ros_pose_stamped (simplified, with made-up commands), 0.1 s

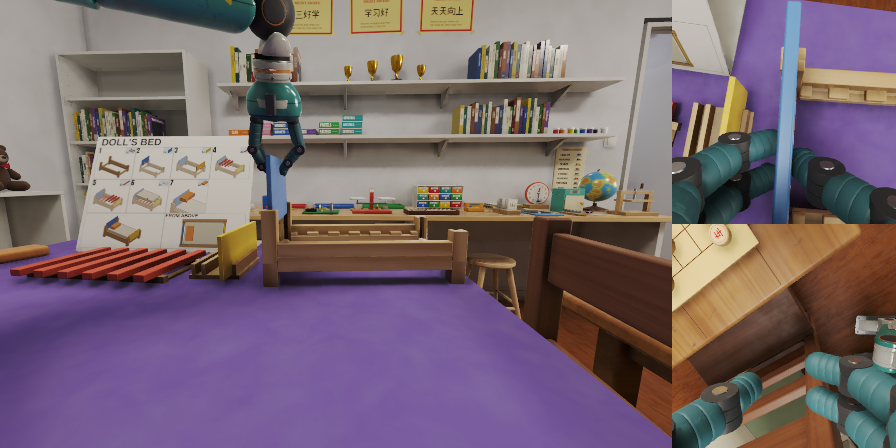R 375 -293 970, 9 0 -100, -100 0 -9, 25, tips 0 -22 145, 12 21 146, -12 21 147. L 549 445 976, 30 28 -91, 61 -79 -4, 2, tips 0 10 145, 12 -9 146, -12 -9 147. Base. Head 34 9. Camera 170 52 949, 82 56 -15, 56 -83 0
right_pose: {position: {x: 0.3753, y: -0.2926, z: 0.9704}, orientation: {x: -0.707, y: 0.706, z: -0.032, w: 0.029}}
right_gripper: {position: 0.0251}
right_thumb: {thumb_x: 0.0000, thumb_y: -0.0216, thumb_z: 0.1450}
right_index: {index_x: 0.0115, index_y: 0.0205, index_z: 0.1462}
right_middle: {middle_x: -0.0115, middle_y: 0.0206, middle_z: 0.1470}
left_pose: {position: {x: 0.5494, y: 0.4445, z: 0.9763}, orientation: {x: -0.926, y: -0.314, z: -0.191, w: 0.088}}
left_gripper: {position: 0.0016}
left_thumb: {thumb_x: 0.0000, thumb_y: 0.0099, thumb_z: 0.1449}
left_index: {index_x: 0.0115, index_y: -0.0088, index_z: 0.1463}
left_middle: {middle_x: -0.0115, middle_y: -0.0088, middle_z: 0.1467}
base: {forward: 0.0000, left: 0.0000, turn_left: 0.000}
head: {pan: 0.598, tilt: 0.149}

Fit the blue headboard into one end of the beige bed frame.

right_pose: {position: {x: 0.3753, y: -0.2927, z: 0.9704}, orientation: {x: -0.707, y: 0.706, z: -0.032, w: 0.029}}
right_gripper: {position: 0.0250}
right_thumb: {thumb_x: 0.0000, thumb_y: -0.0216, thumb_z: 0.1451}
right_index: {index_x: 0.0115, index_y: 0.0203, index_z: 0.1462}
right_middle: {middle_x: -0.0115, middle_y: 0.0210, middle_z: 0.1468}
left_pose: {position: {x: 0.5493, y: 0.4445, z: 0.9703}, orientation: {x: -0.926, y: -0.313, z: -0.191, w: 0.088}}
left_gripper: {position: 0.0000}
left_thumb: {thumb_x: 0.0000, thumb_y: -0.0151, thumb_z: 0.1309}
left_index: {index_x: 0.0115, index_y: 0.0111, index_z: 0.1355}
left_middle: {middle_x: -0.0115, middle_y: 0.0116, middle_z: 0.1363}
base: {forward: -0.0001, left: 0.0000, turn_left: 0.000}
